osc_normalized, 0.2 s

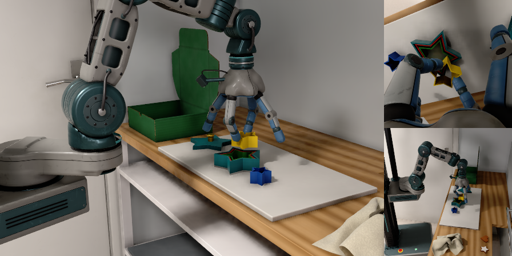R 501 -252 92, 0 -1 -100, 99 17 0, 31, tips 0 -25 157, 103 0 153, 0 25 157, -103 0 153. Base. Camera -392 -979 410, 68 69 -26, 70 -71 -3

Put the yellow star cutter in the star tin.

[-0.117, -0.022, -0.024, -0.003, 0.007, -0.153, 0.79, 0.000, 0.000, 0.000, -0.014, 0.000, 0.007, 0.000, 0.000, 0.000, 0.014, 0.000, 0.007, 0.000, 0.000, 0.000]
